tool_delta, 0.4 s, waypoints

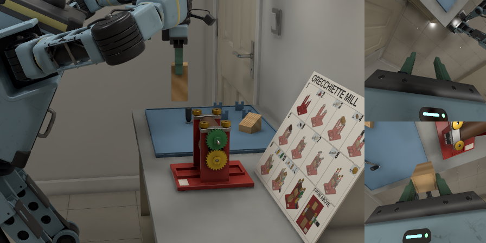R -10 289 1493, 0 100 1, -1 1 -100, 49. L -155 289 2113, 0 100 0, -83 1 -55, 47. Base. Camera 543, 0 28 96, 100 1 0

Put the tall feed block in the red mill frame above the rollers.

R587611455499500489490 L500500500 B500500500
